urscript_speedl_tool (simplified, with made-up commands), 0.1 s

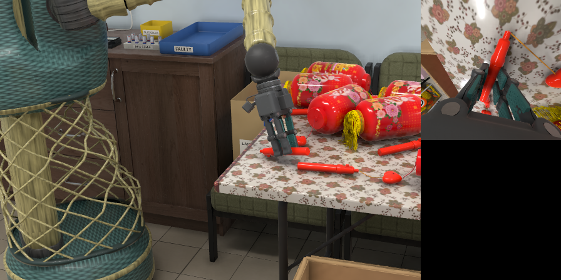R 156 657 1563, 21 91 -35, 65 13 74, 21. Camera 1450, -2 37 93, 100 5 0

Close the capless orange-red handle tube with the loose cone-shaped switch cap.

speedl(in_tool([-0.045, -0.069, 0.010, -0.21, -0.02, -0.08]), a=5)
rq_move(255)
